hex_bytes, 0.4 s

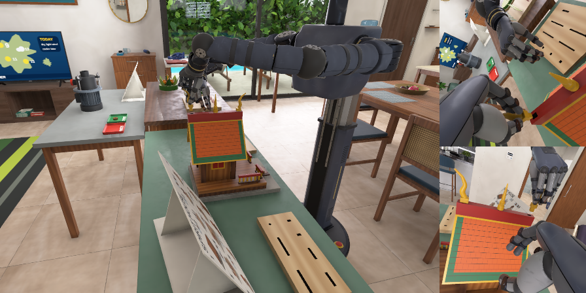R -49 343 1076, 28 87 -41, -23 -35 -91, 38, tips 15 20 124, 24 73 126, 6 73 125, -10 40 66, -22 39 60. L -104 265 910, -26 96 -5, 20 0 -98, 5, tips 15 -35 124, 23 -54 125, 7 -56 125, -10 -43 56, -22 -42 51. Base. Camera 632, 0 44 90, 100 -1 0

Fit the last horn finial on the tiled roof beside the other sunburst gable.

8008008008008008009A78008008008008008008008008008008008008008008008377F6861821806783FFF800800800800800800800800800800800800800800800800800800
